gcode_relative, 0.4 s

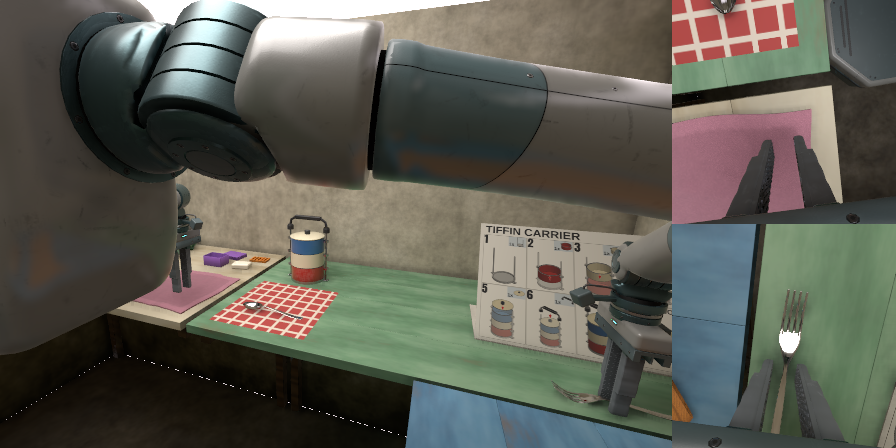R 442 -750 14, 0 0 -100, 100 -3 0, 28. L 505 264 63, 0 0 -100, -100 2 0, 25. Base. Camera -157 -401 437, 93 28 -22, 29 -96 2

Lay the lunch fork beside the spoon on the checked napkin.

T1 G91 G1 X0.6 Y-0.5 Z-0.1 A0.1 B0.1 C0.0 S0.0
